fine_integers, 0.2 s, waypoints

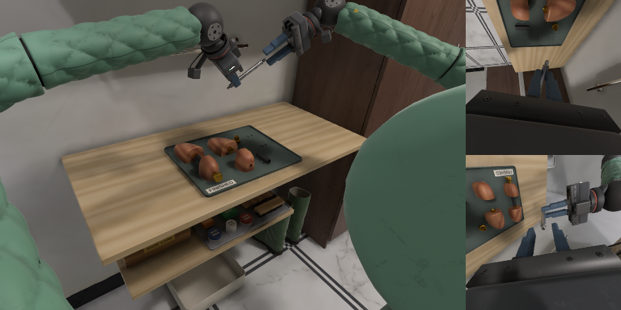R 774 -238 368, 7 82 -57, -35 55 75, 34. L 780 -134 305, 36 -56 -75, 93 15 33, 11. Base. Camera 58 206 546, 77 -37 -52, -41 -91 4
77447,-23792,36824,-4202,25638,13180,3373,77970,-13426,30498,16785,17592,-2180,1104,0,0,0

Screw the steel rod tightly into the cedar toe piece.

77608,-22069,35648,-4227,25624,13154,3373,77957,-13417,30522,16778,17589,-2190,661,-3,8,-1
